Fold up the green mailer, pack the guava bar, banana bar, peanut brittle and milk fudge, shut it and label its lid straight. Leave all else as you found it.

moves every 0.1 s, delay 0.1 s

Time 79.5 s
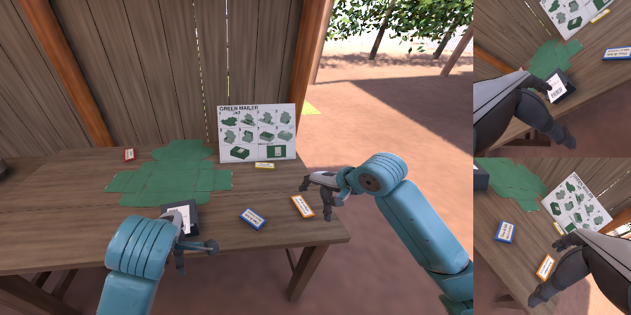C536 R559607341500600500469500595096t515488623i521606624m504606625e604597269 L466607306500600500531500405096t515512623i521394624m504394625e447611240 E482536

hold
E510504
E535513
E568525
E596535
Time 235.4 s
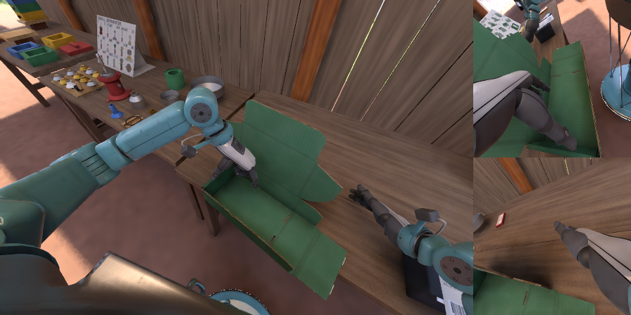C550 R570615302420547536557542571030t555604575i527643597m504653602e602596195 L499606318483598492402485516072t515512623i516394623m506457574e420579308 E520550

hold
hold
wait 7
B499503497
B497511487
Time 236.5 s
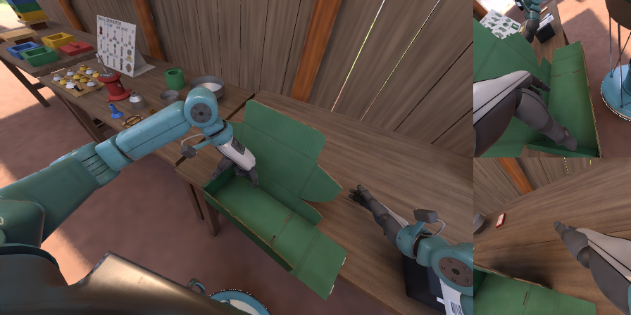C550 R570615302420547537557542571030t555604575i527643597m504653602e602597195 L499606318483598492402485516072t515512623i516394623m506457574e420579308 E520550

B494524473
B491537458
B489548447
B488555439
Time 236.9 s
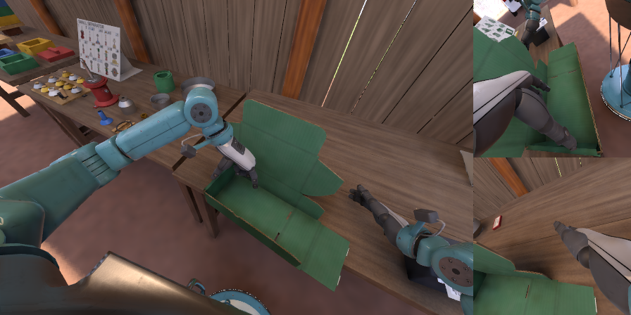C550 R570615302420547537557542571030t555604575i527643597m504653602e605597197 L499606318483598492402484516072t515512623i516394623m506457574e421579306 E520550

B488558435
B488557436
B489554440
B490547447
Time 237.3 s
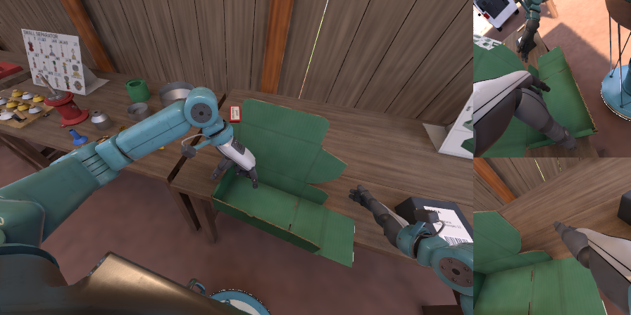C550 R570615302420547537557542571030t555604575i527643597m504653602e605597197 L499606318483598492402485516072t515512623i516394623m506457574e422579306 E520550

B492537458
B494525472
B497511486
hold
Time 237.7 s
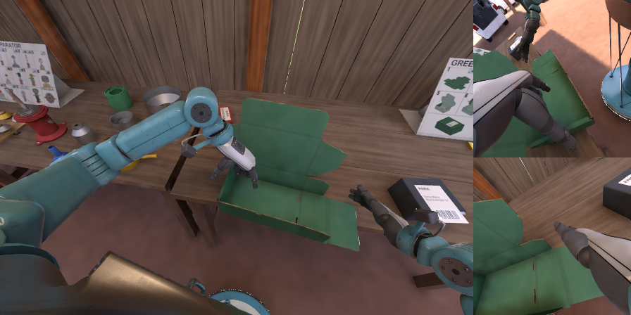C550 R570615302420547537557541571030t555604575i527643597m504653602e602597195 L499606318483598492402485516072t515512623i516394623m506457574e421579308 E520550

hold
hold
hold
hold
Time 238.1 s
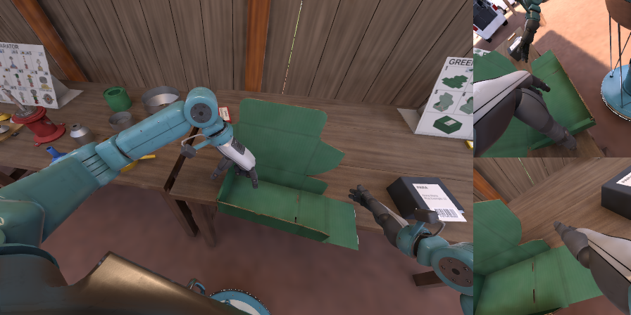C550 R570615302420547537557542571030t555604575i527643597m504653602e602597195 L499606318483598492402485516072t515512623i516394623m506457574e420579308 E520550

hold
hold
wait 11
L500501500501500501500
R501500500 L501502499
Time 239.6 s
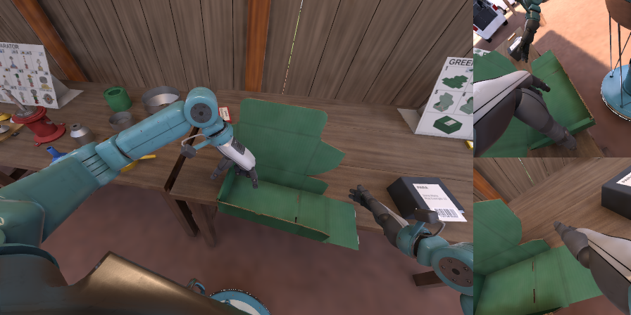C550 R570615302420547537557542571030t555604575i527643597m504653602e602597195 L499606318483598492402485516072t515512623i516394623m506457574e420579308 E520550

L501501499501501501500
hold
hold
hold
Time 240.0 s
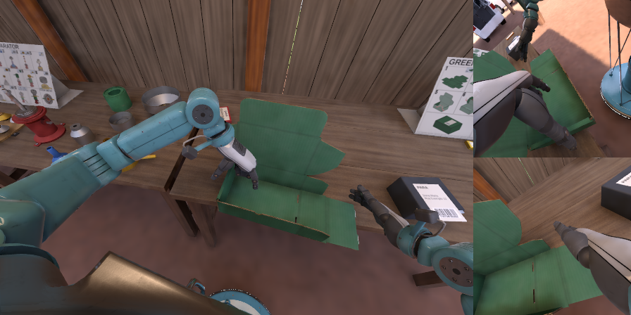C550 R570615302420547537557542571030t555604575i527643597m504653602e602596195 L499606318482598494403483516072t515512623i516394623m506457574e421579308 E520550

Rt501500500
Rt513490505i498495506m500490509
Rt523465522i493483516m499452524
Rt511435539i490472522m500407506
Rt475413544i491472518m502406467
Rt445417530i495478512m503441450
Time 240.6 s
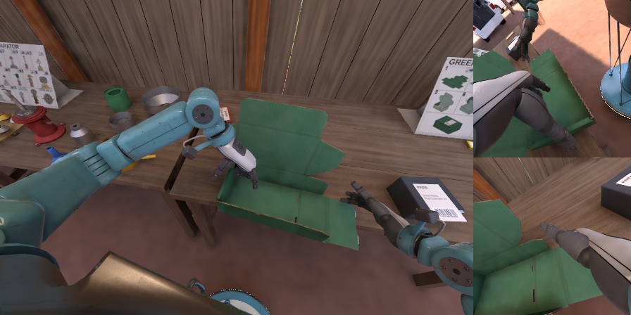C550 R570615302420547537557542571027t576574595i520628612m503602625e602596195 L499606318482598494403483516072t515512623i516394623m506457574e421578308 E520550

Rt450449512
Rt470471499
Rt490487497m500500496
Rt493493498
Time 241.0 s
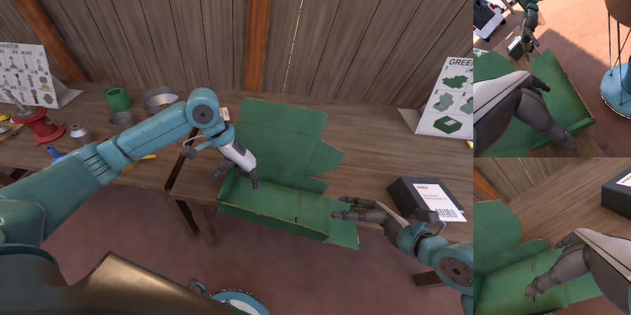C550 R570615302420547537557542571066t523494625i515606623m506543576e602596195 L499606318482598494403483516072t515512623i516394623m506457574e421578308 E520550

Li500502501
Lt517491502i501495499m500500506
Lt548461497i504482492m498490531
Rt499500500 Lt559431480i508468480m497447551
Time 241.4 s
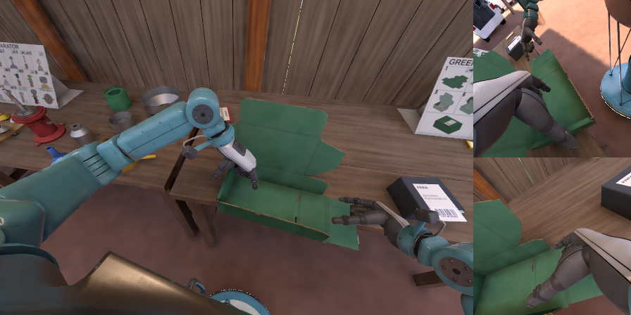C550 R570615302420547537557542571072t516488623i515606624m506544574e602596195 L499606318482598494403483516070t519511624i516394624m506457575e421578308 E520550

Lt538411460i509470478m498403529
Lt496418454i507481484m500402495
Lt478447469i504493493
Li502497496
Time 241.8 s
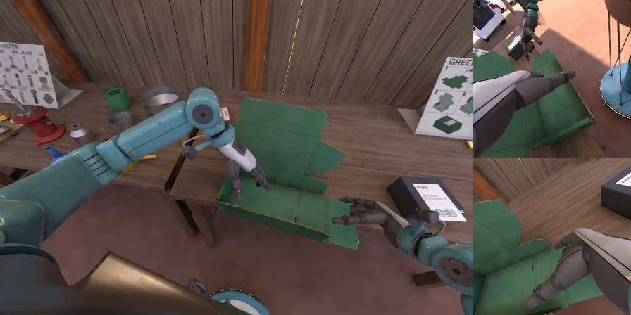C550 R570615302420547537557542571073t515487623i515606624m506544574e602596195 L499606318482598494403483516045t581434597i524362604m503386625e421578308 E520550

Lt490493497m500494494
L500504500t495498499i500497496
L500522500i500498498
L500542500i500499499
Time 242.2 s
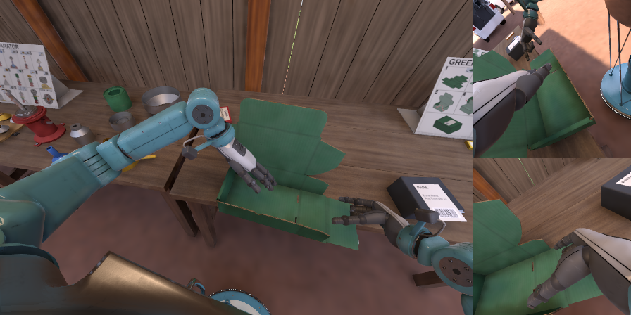C550 R570615302420547537557542571072t515488623i515606624m506544574e602596195 L499607318482598494403483516030t556397575i527357598m504347602e421579308 E520550

L500552500
L500550500
L498538500
R500500502 L497525501
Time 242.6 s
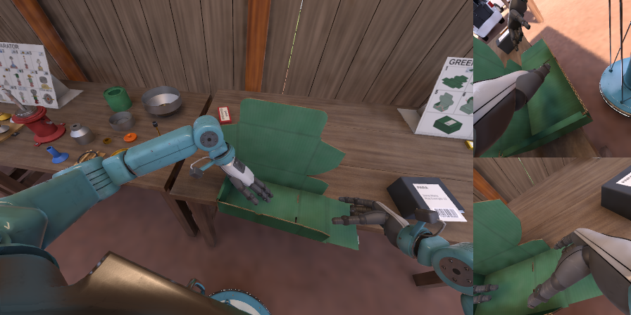C550 R570615302420547537557542571072t515488623i515606624m506544574e602596195 L499626318482598493403483516030t555396574i527356597m504347602e420585302 E520550

R501500517 L496518501
R501501534 L496517501
R499502542 L496518502
R494504539 L495518502m500501501
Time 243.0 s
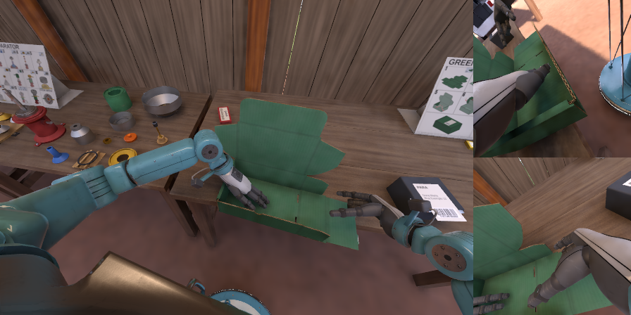C550 R570615307420547537557542571072t515488623i515606624m506544574e601598202 L498635318482598494403483516030t555396574i527356597m504347602e419588300 E520550

R482509527 L496515500
R472513514 Lm497504505
R478510495 Li500501501m497505507
R490503479 Lm496507509
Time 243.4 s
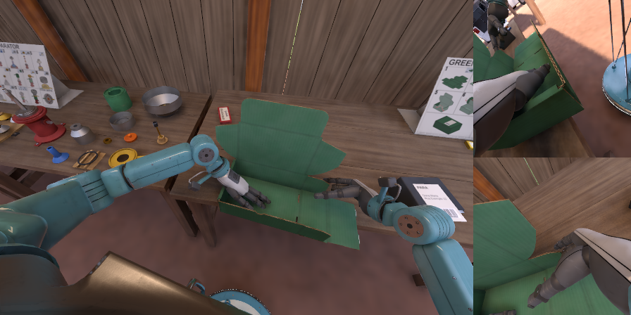C550 R563619321420547536557542571072t515488623i515606624m506544574e595602214 L497638319487599494402488516034t555396574i527355595m507340593e417588298 E520550

R494499472 Lt498499500m496508511
R489498474 Li499502503m495509512
R482499478 Lt501500500i499502503m495510513
R478499483 Li499502502m495511514
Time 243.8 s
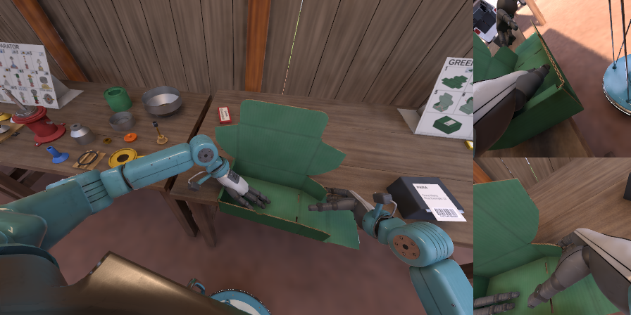C550 R558619311420547537557541571073t515488623i515607623m506544574e594603205 L497638319488599494402489516033t554396574i527355595m506340594e417588298 E520550

R474499489i500498501 Li500504503m495513515
R472499495i500497501 Lm494515516
R471499502 Li500501501m494516517
R472500508i499496501 Li500502502
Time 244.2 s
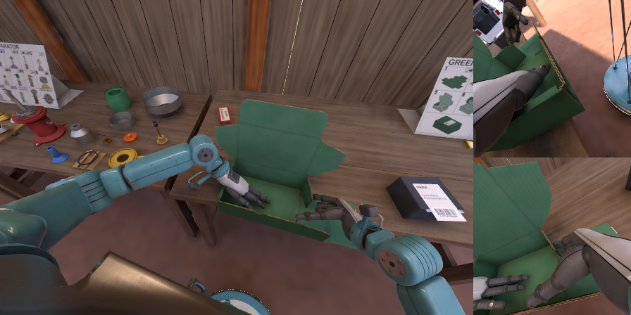C550 R549619306420547537557541571073t515488623i516608623m506544574e588606201 L498638319488599494402489517032t556396574i526357597m506342596e416588298 E520550

R475500515
R478501521 Li500501501m494516516
R484502525i501498501 Li500501501m494517517
R488499523
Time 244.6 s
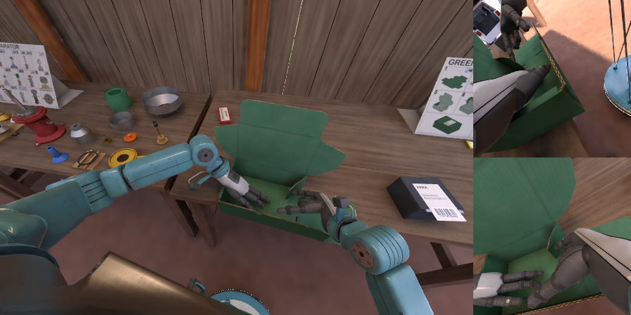C550 R537619311420547537557541571072t515488623i514605624m506544574e579610208 L498638319489599494402490517030t556396574i526359598m505343597e416588298 E520550

R492483501i501500500 Li500500501m495517517
R498468477502500499500 Lm495518518
R518472470509497494500i501501499e524493471 Li500499499m494519518
R537486476517494489500i501502499e542484458 Li501498498
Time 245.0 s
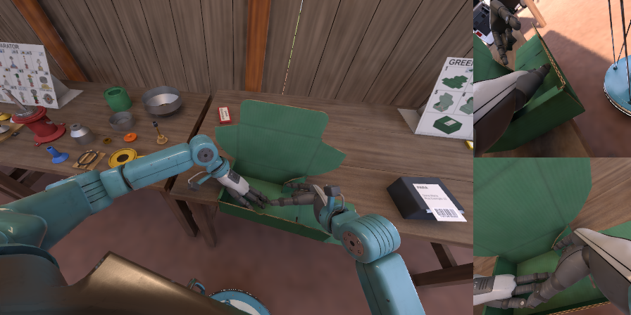C550 R534612311420547537557540571071t515488623i515603624m506544574e576610211 L498638319489599494402490517030t556396574i526358599m505343598e417588298 E520550

R550497483523492486500i500502500e550475452 Li501498497m495520519
R552503486526491485500e550466452 Li500499499m495520519
R546506483527491484500e545460455 Lm495521519
R535505479526492486500e537460463 Lm495521520
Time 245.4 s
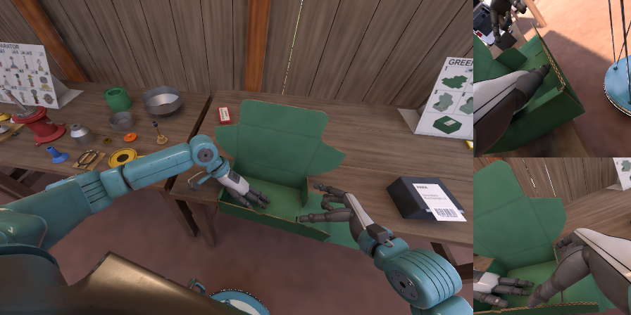C550 R552609303425550544553506584073t515488623i516606623m506544574e595601193 L498638319489599494402490517031t556396574i527356597m504344599e416588298 E520550

R519503485517495492500 Lm495522520
R507501495507498497500 Lm495523520
hold
L495510500m495523520
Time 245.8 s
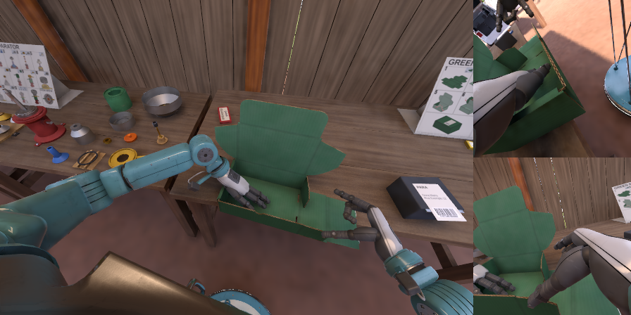C550 R562610298428548551546478586072t515488623i515606624m506544574e606589183 L498638319489599494402491517031t556396574i527356597m504345600e416589298 E520550

Lm496523520
Lm496523520
Lm496524520
R499500502
Lm496524521
Lm496525521
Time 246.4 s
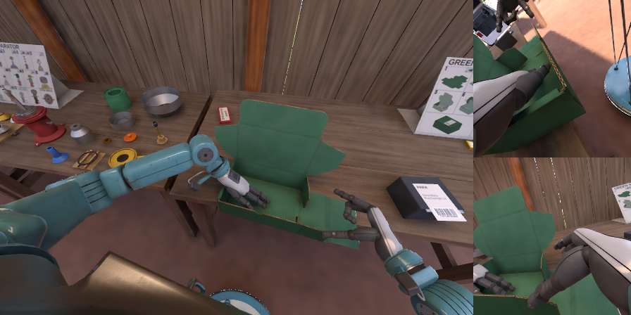C550 R562610298428548551546477586072t515488623i515606624m506544574e605590184 L498637319490599494402491517030t556396574i527356597m504346601e416589298 E520550

hold
hold
R510504490511496494500
R516508481522493489500
R501517488520494491500 Lm496526521
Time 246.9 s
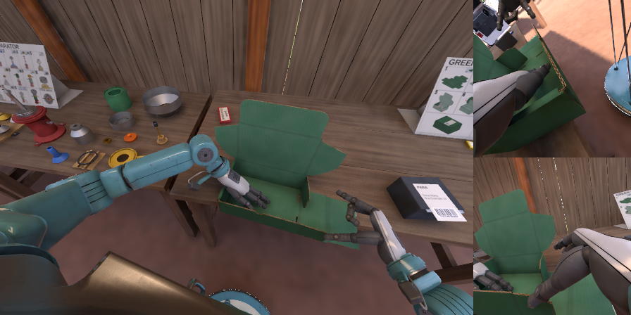C550 R563610296429547552543471585072t515488623i515606624m506544574e607587182 L499637319490599494402491517030t556396574i527356597m504346601e417588298 E520550

R480524504512496494500
R485517519506497497500
R501507527502497499500
R505501531500497500500
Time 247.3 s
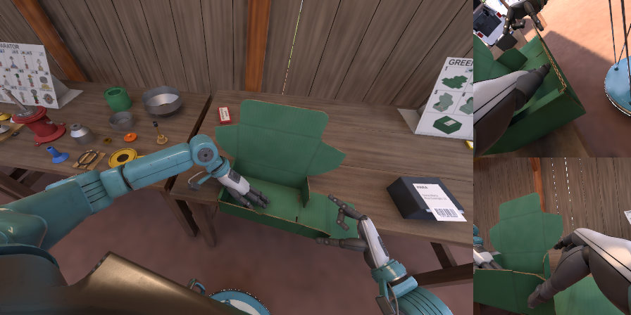C550 R561618298429542556533449579072t515488623i515606624m506544574e607590186 L499637319490599494402491517030t556396574i527357597m504346601e417589298 E520550

R498500533499496500500 Lm497526521
R489500532499495500500
R483501528500495500500
R476501522500495500500t500503501
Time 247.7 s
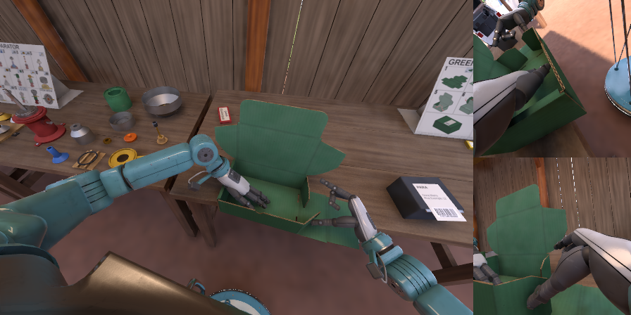C550 R558618310425542551527449582074t516486622i515606624m506544574e610590201 L499637319490599494402491517030t556396574i527356597m504347602e416589298 E520550

R472501517500494500500
R469500511500494500500
R468500505500494500500t500503501
R468501496500493500500
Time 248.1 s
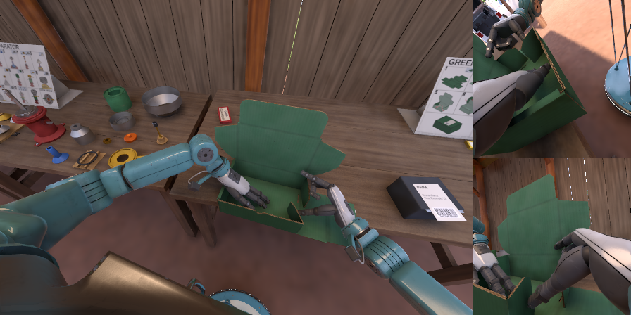C550 R546618316421542545520449584072t514488623i515606624m506544574e608593212 L499637319490599494402491517030t556396574i527356597m505347602e416588298 E520550

R474498492498494501500
R494486498491502508500t501500500
R516475504483509515500
R531477493482512518500t502498500
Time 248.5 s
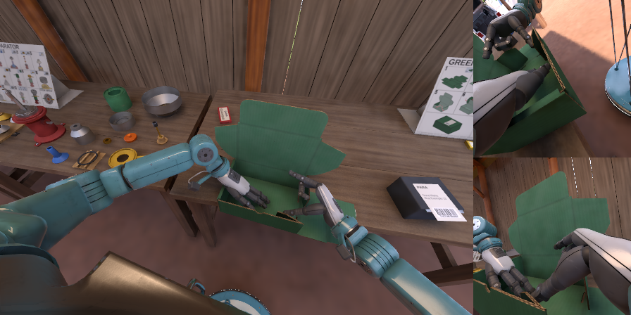C550 R540614314417539540522458588070t514490624i515606624m506544574e607594213 L499637319490599494402491517030t556396574i527357597m504347602e416588298 E520550

R536486477486511517500
R536497463492509514500 Lm496526521
R536504458496507512500t500499500
R535508456497506511500
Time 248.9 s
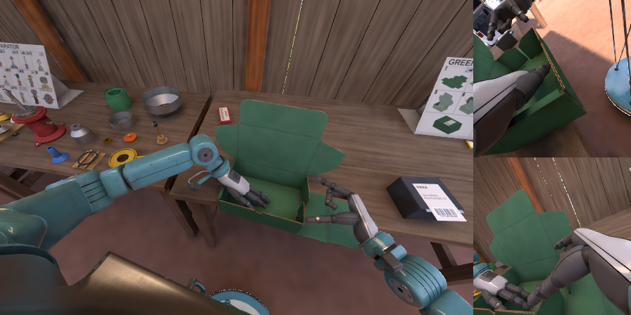C550 R552608306415529545540480589072t516488623i515606624m506544574e610590198 L499637319490599494402491517030t556396574i527357597m504347602e416589298 E520550

R533510455498506511500
R526517454499505511500e503476466
R519525454499503510500t499500500e501481475
R511532455500501510500
